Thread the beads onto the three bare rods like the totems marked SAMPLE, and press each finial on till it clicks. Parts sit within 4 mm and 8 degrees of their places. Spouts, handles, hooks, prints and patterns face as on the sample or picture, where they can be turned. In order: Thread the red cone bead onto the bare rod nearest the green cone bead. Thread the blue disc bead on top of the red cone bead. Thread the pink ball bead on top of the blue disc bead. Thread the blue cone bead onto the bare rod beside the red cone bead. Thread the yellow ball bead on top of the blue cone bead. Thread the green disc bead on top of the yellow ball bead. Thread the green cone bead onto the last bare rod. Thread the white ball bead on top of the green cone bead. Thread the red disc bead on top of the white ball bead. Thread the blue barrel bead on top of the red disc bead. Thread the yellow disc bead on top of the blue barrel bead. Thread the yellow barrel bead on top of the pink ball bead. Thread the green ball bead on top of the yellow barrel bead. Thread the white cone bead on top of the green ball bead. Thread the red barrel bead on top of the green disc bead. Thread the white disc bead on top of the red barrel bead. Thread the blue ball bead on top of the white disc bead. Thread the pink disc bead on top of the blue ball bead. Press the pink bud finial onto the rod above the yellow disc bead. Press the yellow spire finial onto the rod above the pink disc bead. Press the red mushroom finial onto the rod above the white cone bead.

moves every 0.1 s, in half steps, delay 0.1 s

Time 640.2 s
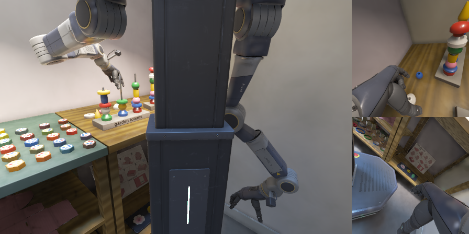C518 R573656398500600500420500560096t515488623i521606624m504606625r487607622l472604602e548552401 L414547525532595501502500400057t515502624i515404625m506456574r490459565l479460559e387498421

L472562510501470496500
L476572503501470496500
L482576499503470497500e509530492
L489562496503478497500e507522492
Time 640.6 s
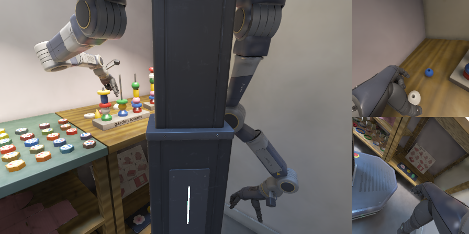C518 R573656398500600500420500560096t515488623i521606624m504606625r487607622l472604602e548552401 L407560528535593509525500403057t515502624i515404625m506456574r490460566l479460559e389504420

L491542495501486498500
L495520496
L501506496500498500500
hold
